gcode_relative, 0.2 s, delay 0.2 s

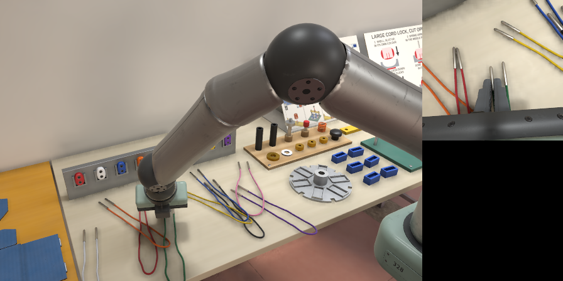R 448 -433 19, -18 -47 -87, -94 35 0, 4. Camera 663 232 606, -40 -77 -49, -89 46 0

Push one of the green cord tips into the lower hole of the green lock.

G91 G1 X-22.5 Y-15.2 Z22.4 A0.0 B0.0 C3.6 S0.0
